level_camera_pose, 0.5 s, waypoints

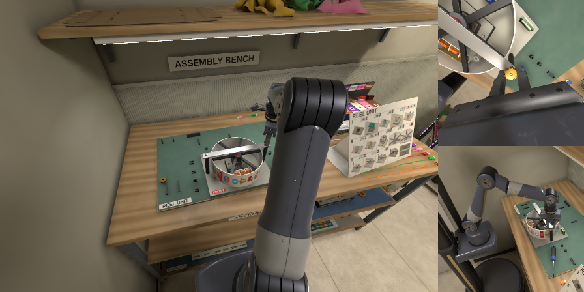R 212 527 574, 0 100 0, 32 -1 95, 26. Base. Camera 688, 0 70 72, 100 0 0
R553632393500600500532499595026 B500500500

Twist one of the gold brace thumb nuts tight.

R553632393500600500572500570020
